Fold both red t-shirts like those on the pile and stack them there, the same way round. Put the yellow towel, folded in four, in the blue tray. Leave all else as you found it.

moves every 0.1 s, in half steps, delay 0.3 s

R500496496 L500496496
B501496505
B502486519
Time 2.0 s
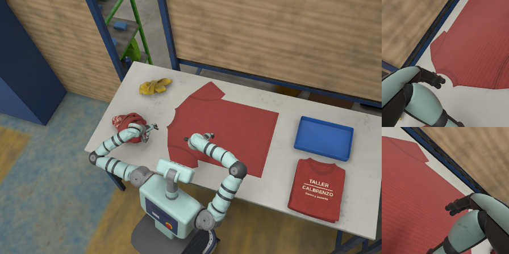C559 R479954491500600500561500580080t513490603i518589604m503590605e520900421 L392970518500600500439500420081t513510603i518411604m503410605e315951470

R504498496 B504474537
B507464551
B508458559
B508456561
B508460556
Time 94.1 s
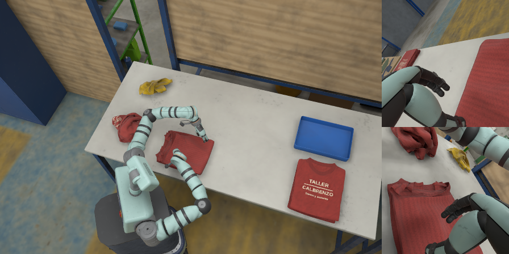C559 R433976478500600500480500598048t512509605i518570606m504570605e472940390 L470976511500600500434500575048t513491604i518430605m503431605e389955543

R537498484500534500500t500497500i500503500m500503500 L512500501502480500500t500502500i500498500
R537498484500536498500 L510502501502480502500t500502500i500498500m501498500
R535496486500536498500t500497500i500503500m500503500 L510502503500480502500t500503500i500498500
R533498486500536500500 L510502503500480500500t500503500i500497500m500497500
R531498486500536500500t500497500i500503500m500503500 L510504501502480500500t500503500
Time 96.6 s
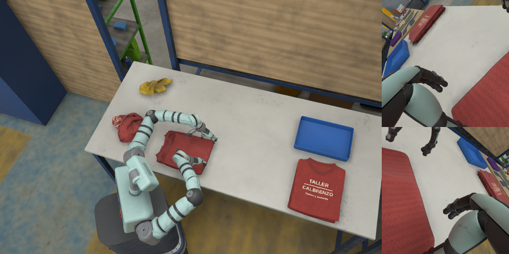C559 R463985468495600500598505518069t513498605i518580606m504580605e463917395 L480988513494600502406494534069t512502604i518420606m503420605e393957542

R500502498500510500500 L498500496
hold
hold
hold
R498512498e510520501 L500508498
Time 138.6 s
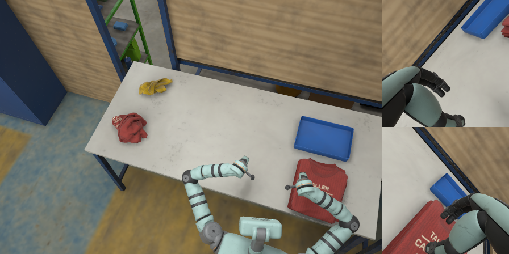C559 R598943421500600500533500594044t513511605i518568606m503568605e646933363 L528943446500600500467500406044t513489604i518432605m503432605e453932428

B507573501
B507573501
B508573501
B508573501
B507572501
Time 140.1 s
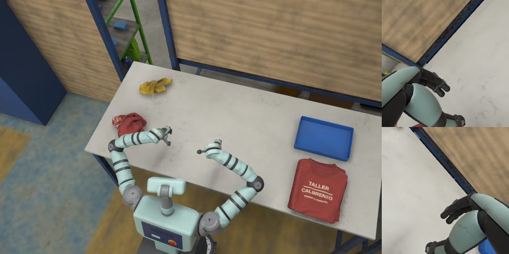C559 R487943476500600500532500595044t513511605i518568606m503568605e533933420 L417943500500600500468500405044t513489604i518432605m503432605e340932482

B505550501
B505546501
B504542501
B504539500
B504535500
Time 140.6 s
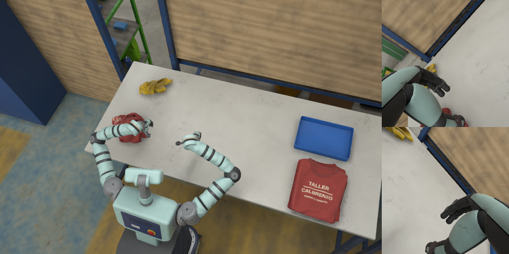C559 R460943489500600500532500595044t513511605i518568606m503568605e507933433 L389943513500600500468500405044t513489604i518432605m503432605e313932494

B503530500
B502526500
B502521500
B502517501
B501512501
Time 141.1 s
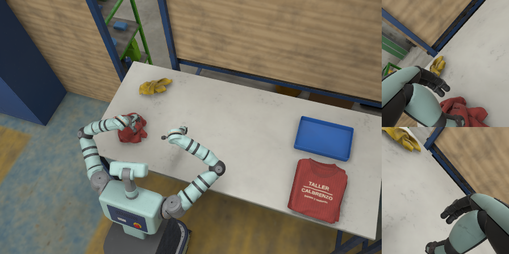C559 R442943498500600500532500595044t513511605i518568606m503568605e490933441 L371943522500600500468500405044t513489604i518432605m503432605e296932502

B501507500
hold
hold
hold
hold
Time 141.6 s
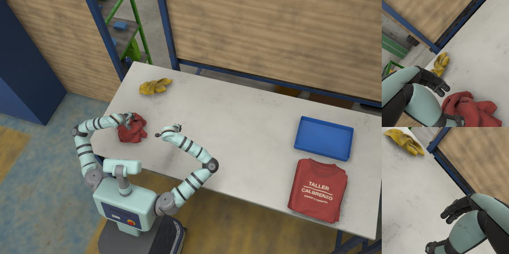C559 R435943501500600500532500595044t513511605i518568606m503568605e485933443 L364943525500600500468500405044t513489604i518432605m503432605e291932505

hold
hold
hold
hold
L514512503500498500500t500501500i500499500m500499500
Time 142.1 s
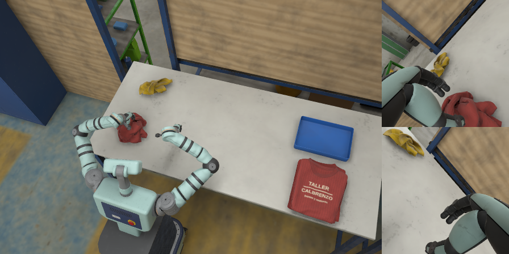C559 R436943501500600500532500595044t513511605i518568606m503568605e485933443 L365943524500600500468500405044t513489604i518432605m503432605e291932505

L527530510500494500500t500503500i500498500m500498500
L537548518500490500500i500497500m500497500
L541560522500488500500i500498500m500498500
L537566520500488500500t500504500i500497500m500497500e537550518
L529568516502488500500t500502500m500498500e531554514
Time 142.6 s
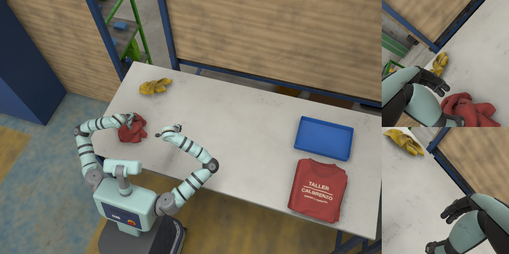C559 R436943501500600500532500595044t513511605i518568606m503568605e485933443 L369948526500600500471500404047t513490604i518431605m503431605e295935507

L517570511502490498500t500504500i500496500m500497500e520550507
L510570507500490498500t500502500i500498500e510552505
L502574504500490500500t500502500i500498500m500498500e506556502
L498574506502492500500t500502500m500498500
L492576508502492500500i500499500
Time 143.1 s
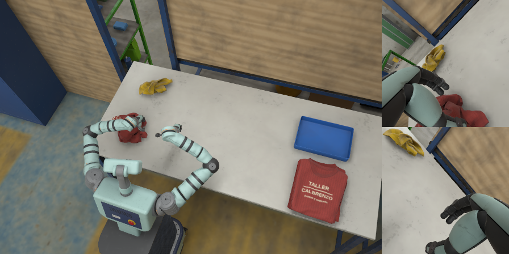C559 R436943501500600500532500595044t513511605i518568606m503568605e485933443 L377967532500600500482500402054t513494604i518427605m503427605e302948510

L487574509500492500500
L490558507500494500500
L492538504500496500500
L494518502
hold
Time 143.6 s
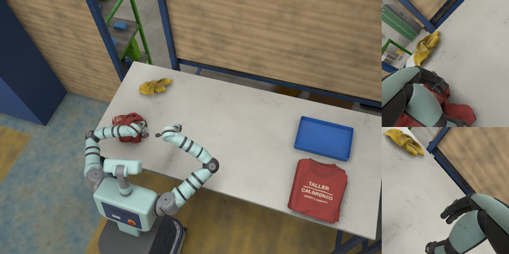C559 R436943501500600500532500595044t513511605i518568606m503568605e485933443 L375989534500600500490500400058t513496604i518426605m503425605e300961508

hold
hold
hold
L498508498
L496520498
L494526500
